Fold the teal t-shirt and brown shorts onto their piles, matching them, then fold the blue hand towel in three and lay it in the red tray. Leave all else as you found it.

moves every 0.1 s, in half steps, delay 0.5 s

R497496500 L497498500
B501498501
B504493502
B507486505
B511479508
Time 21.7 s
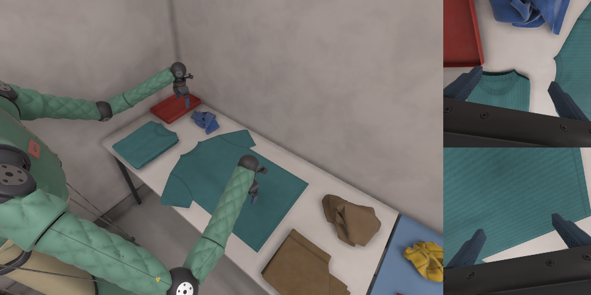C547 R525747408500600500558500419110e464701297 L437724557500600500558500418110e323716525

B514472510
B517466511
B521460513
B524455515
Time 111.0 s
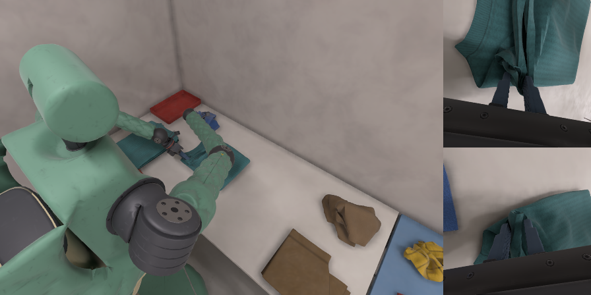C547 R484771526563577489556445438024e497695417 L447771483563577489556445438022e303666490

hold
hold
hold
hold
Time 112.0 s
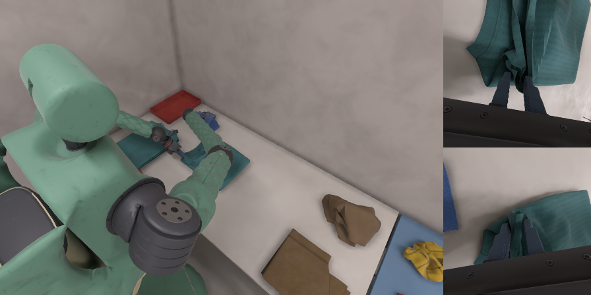C547 R484771526563577489556445438024e496695418 L444771485563577489556445438022e301664490

R486470506513498515500 L479474507507498510500
R487464504517498520500 L476466507510498513500
R490456496517496522500 L480460500512498517500
R497454486516496524500 L484456493514496520500
R504456476515496522500e558510472 L488456486516496518500
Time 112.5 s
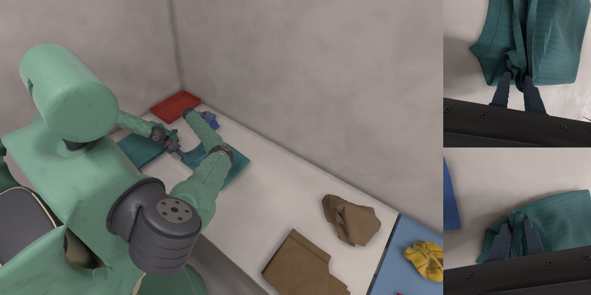C547 R483770527561579490558447438024e496695417 L443770486562578489557446438022e301663490

R509458467513496521500 L488458483516496518500
R512460462510496518500 L488462483514496517500
R513466457510498515500 L491464483512496514500
R512474464507498510500 L495472485509498511500
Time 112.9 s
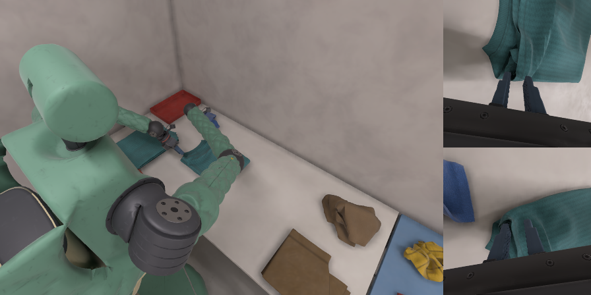C547 R481762527548587501566465434024e507697413 L438762487553585497563458435022e298658489

R511482474504498507500 L498480487506498508500
R504488487 L498490493
hold
L500498497
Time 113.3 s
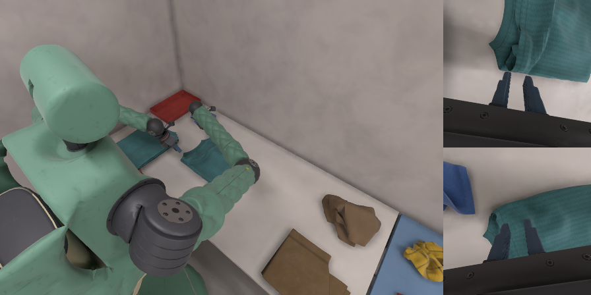C547 R483754520535593511572481433024e523701403 L436754484542590508570474433022e297656489

hold
hold
hold
R517494480501500501500 L499496499501500501500
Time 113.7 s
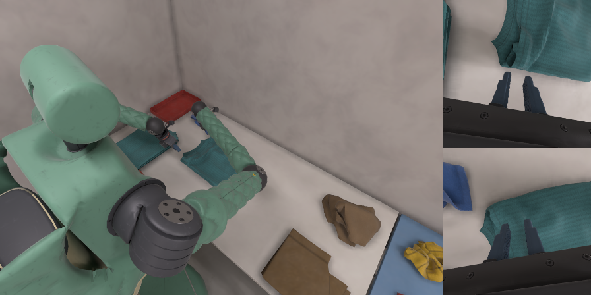C547 R484751516530594515573487433024e530703397 L435751483538592512572479433022e297656490

R532494461503500503503e532506473 L497496503500500503504
R549494441504500504500e552510452 L500494508500500506500
R555494428504500507500e560516435 L504492513502500507506
R557494418504498507500e560520427 L510492518500500508500
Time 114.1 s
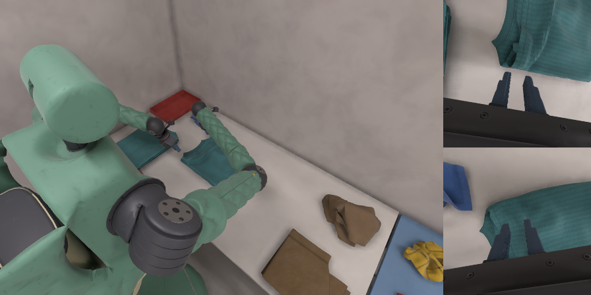C547 R484751516531594514573486433024e530703397 L435751482538592511571479433022e298657490

R551494416506498506503e557518424 L516494524499500507508
R545496413506500506500e554516421 L522496529499500507500
R538498412504500507503e548516419 L526496534500500508508
R530500409506500506500e544516417 L540498536502500510500
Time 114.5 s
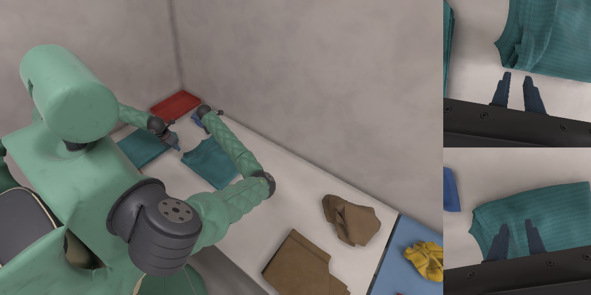C547 R492750507528594517574490433027e538705390 L435750484535593512572481433022e298656490

R522504405506500506500 L553500540500498511500e570530534
R515506406506498506500 L567498543500498511500
R510508406507500504504 L579498545502500510504
R503510411507500504500 L583500544502500510500
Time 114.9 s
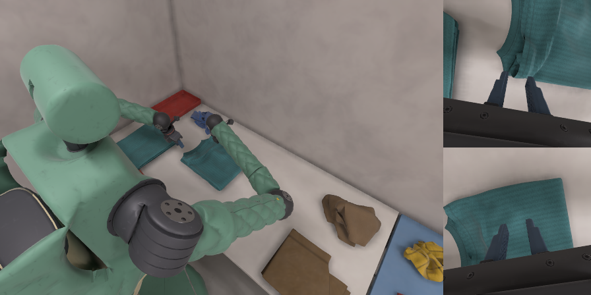C547 R503749488524595521575496433033e552709371 L439750490530595511573485433033e302658493

R496512415506500506503 L586500541502498510500
R490512427506500506500e512508433 L587500531503498511500
R485512435507500504500e509508439 L591500524503500511505
R481514451507500504500e501512456 L591502510504500510500
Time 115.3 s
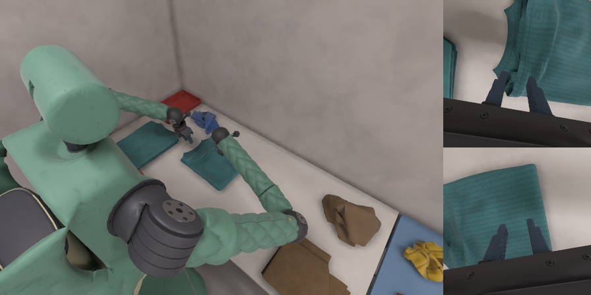C547 R507751468519595526575503434037e562713350 L452750500522597511574491434037e316664499

R475516465507500504505e495516470 L590506493504500510500
R477514475506500503500 L592508480504500510500e616528509
R478516479504500504500 L591510472504500507505e616526504
R480516481504500504500 L590512465506500506500e615526497
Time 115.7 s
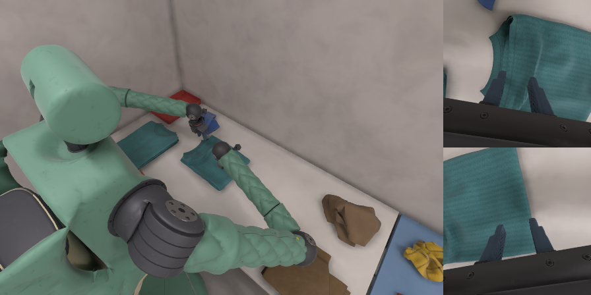C547 R506754451516594531575509434040e566716331 L471751508514598512575498434042e337672505

R484514482504500501504 L587516459504500507500e612528491
R487514485504500501500 L586516455504500507500e611528485
R491516489506500503500 L581520451504500507503e609528480
R493518493 L577522446504500507500e604526476
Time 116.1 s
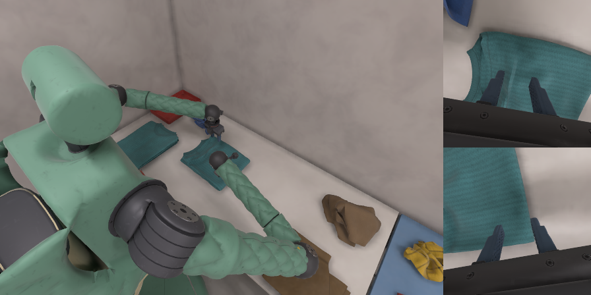C547 R501758444514593535575514435045e566719323 L491753507506599515575505434047e360678508

R494520494 L571526444506500506500e600526471
R494520497501500501500 L568532444506500506500e596528467
R496518499 L561536445504500504500e590530465
R496514499 L547530457503500503500e570524468
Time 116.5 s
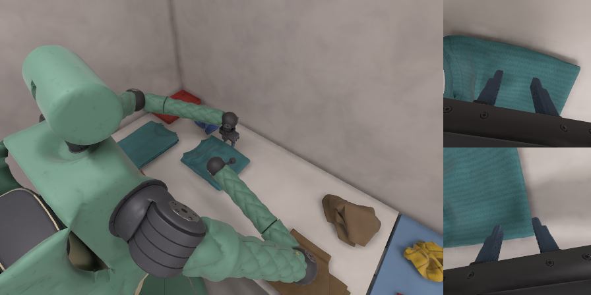C547 R498761441512592538574518435049e564721319 L510757498501598517575511434050e383683507

R496510499 L532522470503500503500e552516475
L514510486
hold
hold
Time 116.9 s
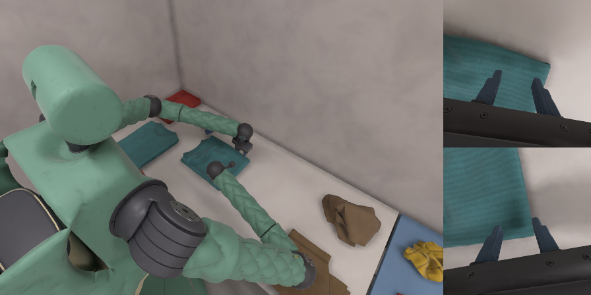C547 R497766441511591540574519436049e563723316 L526764486496598521574517435050e404688501

hold
L499496499
hold
L497496500
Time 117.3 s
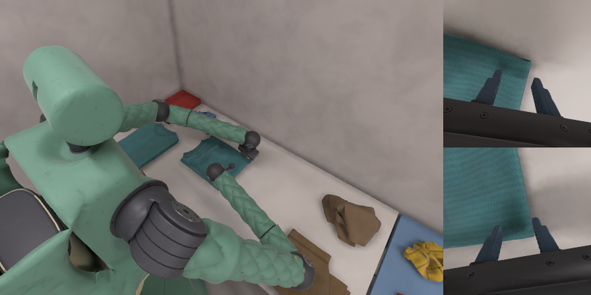C547 R497768441511591540574520436049e562724315 L532769481494597523574519435050e414692496

R497500500
hold
R497498500
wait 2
R499504499 L497504500
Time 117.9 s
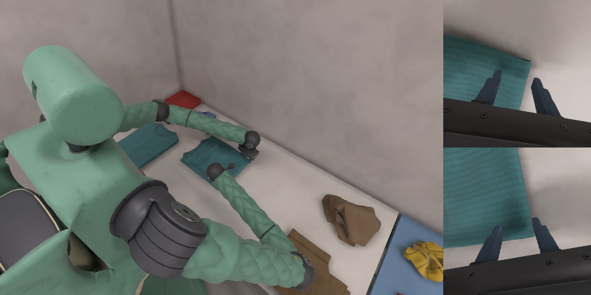C547 R497768441511591540574520436049e562724315 L532769481495597522574519435050e414692496

R497514500 L497512500
R497522500 L499520499
R497526500 L499524499
R497528497 L497528497
R499526499 L496528499
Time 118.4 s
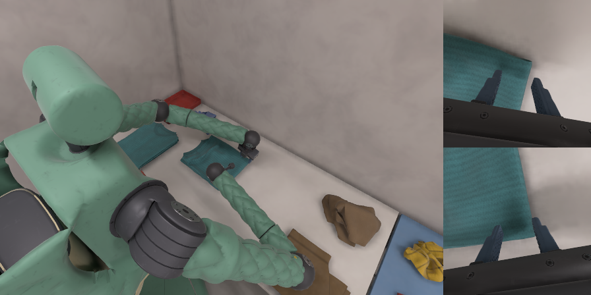C547 R497769441511591540574520436049e562724316 L532769481495597522574519435050e414692496

R497520500 L497522500
R497514500 L497512500
L499504499
R499502499
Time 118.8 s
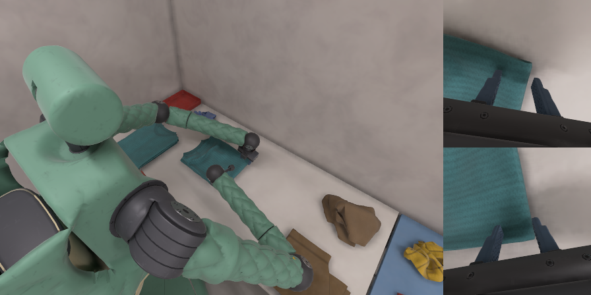C547 R496773441511591540574520436049e560726315 L532773481495597522574519435050e414694495

hold
hold
R497502500500500500493 L496498501500500500492
R496502501500500500490 L494500503500500500485
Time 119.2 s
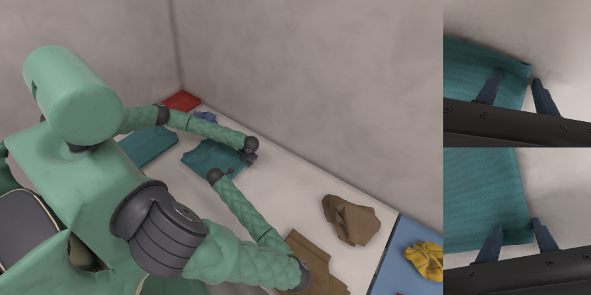C547 R496778441511591540574520436049e559727314 L532779481495597522574519435050e414696494

R493502504500500500487 L493500504
R493502504500500500490 L493500504501500499483
R494502503500500500490 L494498503
R494500503500500500490e500498511 L494498503500500500492
R494502503e500498511 L494498503
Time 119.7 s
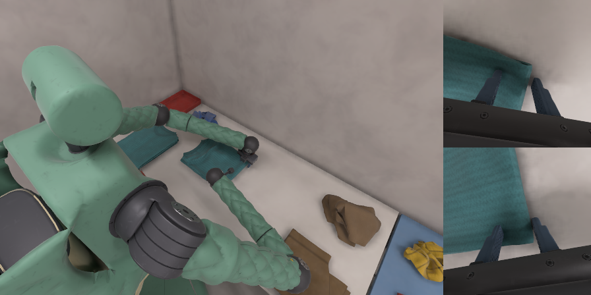C547 R496778441511591540574519436048e559727314 L532779481495597522574519435050e414696494

R494504503500500500490e497500511 L494500503500500500490
R490502504500500500490 L490502504500500500490
R489506506499500499494 L489504506500500500494
R490506504499500499494 L493502504500500500494
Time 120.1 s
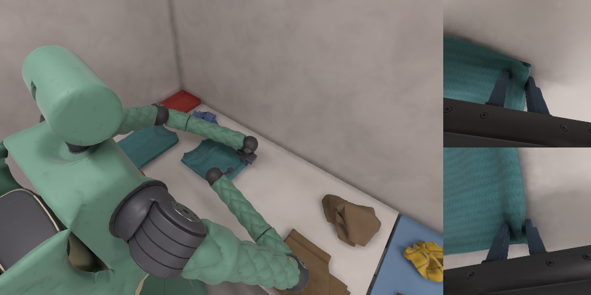C547 R495779442511591540574520436027e558728315 L531779482495597523574519435028e413696494

L494504503
hold
hold
hold
